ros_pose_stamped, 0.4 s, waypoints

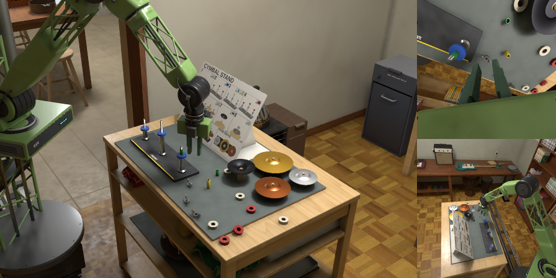R 849 -71 887, -1 0 -100, 100 2 -1, 24. Base. Camera 1316 -1473 1805, -25 83 -50, 96 29 0
pose: {position: {x: 0.8490, y: -0.0706, z: 0.8868}, orientation: {x: -0.700, y: -0.714, z: 0.002, w: 0.002}}
gripper: {position: 0.0240}
base: {forward: 0.0000, left: 0.0000, turn_left: 0.000}

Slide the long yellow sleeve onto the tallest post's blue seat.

pose: {position: {x: 0.9102, y: -0.0995, z: 0.8098}, orientation: {x: -0.701, y: -0.713, z: 0.000, w: -0.001}}
base: {forward: -0.0002, left: 0.0001, turn_left: 0.000}
